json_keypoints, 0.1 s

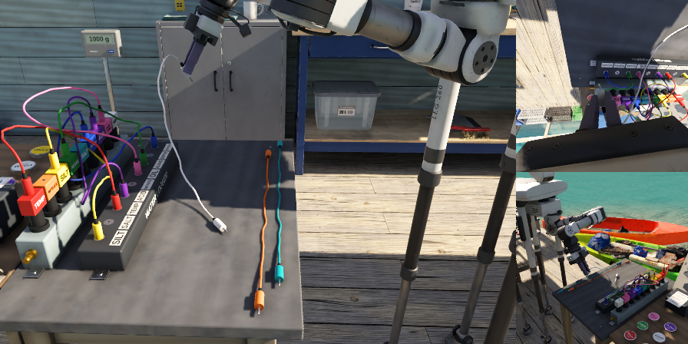R 714 -323 223, 48 1 -88, 2 100 2, 12. Base. Camera 862 699 479, -26 -85 -46, -95 30 -1
{"arm": {"points": [655.8, -324.4, 328.4, 713.3, -339.3, 222.8, 713.8, -307.2, 223.5]}, "base": [0.0, 0.0, 0.000]}

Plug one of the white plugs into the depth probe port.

{"arm": {"points": [695.8, -318.8, 331.7, 767.3, -338.7, 236.8, 770.2, -318.9, 237.0]}, "base": [0.1, 0.0, 0.000]}
